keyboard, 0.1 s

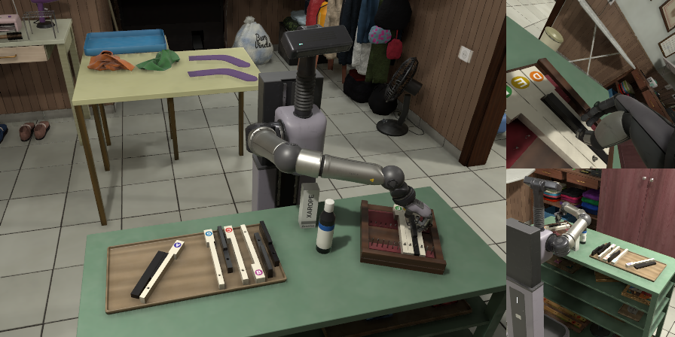R 502 872 1009, 3 100 1, 97 -3 -23, 13, tips 13 25 104, 20 51 106, 6 52 105, -8 36 47. Base. Camera 945, 1 55 83, 100 -2 0

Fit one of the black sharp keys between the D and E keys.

> a15 r12 s9 q1 z8 index 0 1 -1 ring 0 -1 2
